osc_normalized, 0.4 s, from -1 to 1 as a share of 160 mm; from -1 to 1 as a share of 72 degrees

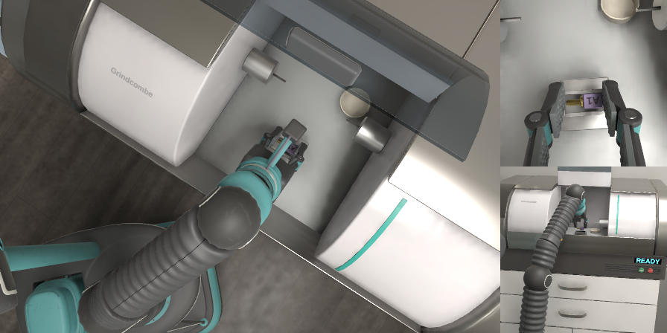R 497 236 1111, 48 45 -75, 68 -73 0, 34. Camera 403 108 1905, 3 13 -99, 98 -21 1

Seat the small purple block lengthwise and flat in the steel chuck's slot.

[0.003, -0.003, -0.016, 0.001, -0.001, -0.002, 0.36]
